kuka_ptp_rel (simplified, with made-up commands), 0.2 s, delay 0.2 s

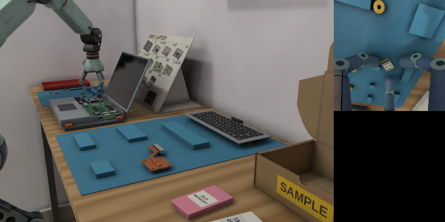R joints -36 38 82 -8 52 56, 448 336 7, 0 -1 -100, 96 -28 0, 40, tips 0 -28 133, 24 14 133, -24 14 132. Torso joints 210. Base. Camera 99 -1183 345, 41 87 -28, 90 -43 -2

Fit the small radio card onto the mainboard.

PTP_REL {A1 0.01, A2 0.07, A3 0.00, A4 -0.01, A5 -0.07, A6 0.00}
GRIP(40.3)
